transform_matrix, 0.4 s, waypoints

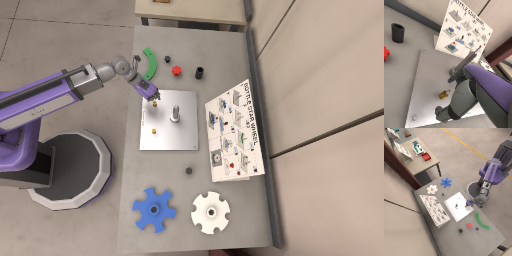R 663 203 88, 7 8 -99, 83 -56 1, 40, tips 15 7 122, 15 88 122, 6 36 86, -8 31 78, -18 32 70. Base. Camera 702 -308 1054, 14 31 -94, 99 -9 12
matrix: 0.552 0.831 0.066 0.663 0.827 -0.556 0.078 0.203 0.101 0.012 -0.995 0.088; gripper: 0.040; thumb: 0.015 0.007 0.122; index: 0.015 0.088 0.122; middle: 0.006 0.036 0.086; ring: -0.008 0.031 0.078; little: -0.018 0.032 0.070
base: 0.000 0.000 0.000

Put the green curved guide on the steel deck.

matrix: 0.142 0.990 0.014 0.662 0.990 -0.142 0.016 0.225 0.018 0.012 -1.000 0.099; gripper: 0.039; thumb: 0.015 0.008 0.122; ring: -0.008 0.031 0.077; little: -0.018 0.032 0.071
